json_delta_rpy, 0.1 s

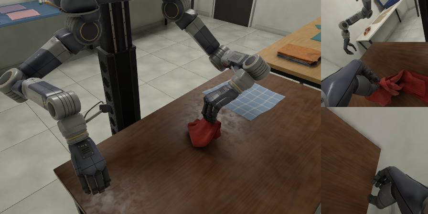R 465 -382 253, 0 0 -100, 100 0 0, 28, tips 15 25 124, 21 69 125, 4 68 125, -12 69 122, -28 71 109. L 463 63 268, -5 -13 -99, 35 93 -14, 0, tips 13 -37 125, 22 -51 126, 4 -51 126, -13 -47 122, -28 -49 109. Base. Camera 927 -499 835, -65 47 -59, 60 80 -1

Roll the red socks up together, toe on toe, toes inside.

{"right": {"grip": 0.30}, "left": {"position": {"x": 4.0, "y": 2.2, "z": -2.6}, "rotation": {"roll": 4.3, "pitch": -1.6, "yaw": -2.1}}}
